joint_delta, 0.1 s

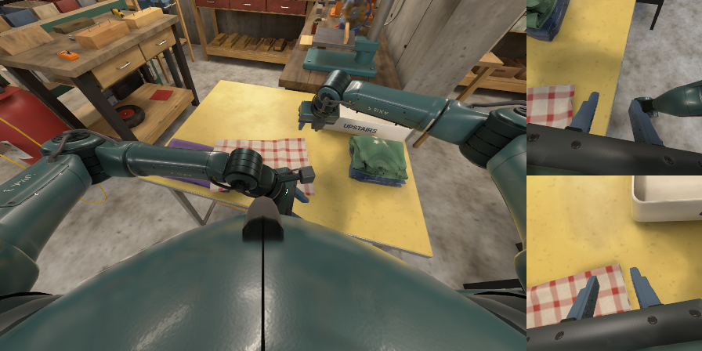R joints 78 34 -87 85 -120 68 58, 608 -162 912, 44 4 -90, -3 -100 -6, 47. L joints 68 23 -92 121 -118 52 -8, 294 -98 908, -2 -63 -77, -96 24 -17, 45. Torso joints 406. Base. Head 0 54. Camera 102 0 1324, 58 0 -81, 0 -100 0

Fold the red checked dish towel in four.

R500487500492498502505500 B498493499 E500500
